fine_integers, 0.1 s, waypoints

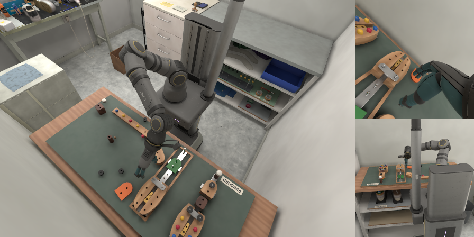R 499 199 102, 2 5 -100, 100 -4 1, 63, tips 13 1 105, 18 76 106, 3 77 106. Base. Camera 630 386 773, -49 -30 -82, -59 80 7
49866,19899,10237,-22420,-21599,-744,6333,1303,53,10455,1787,7573,10579,349,7720,10554,0,0,0

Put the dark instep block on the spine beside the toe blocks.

48391,13249,10300,-22251,-21921,-554,5496,1303,953,10455,1787,7273,10579,349,7320,10454,-51,-60,5
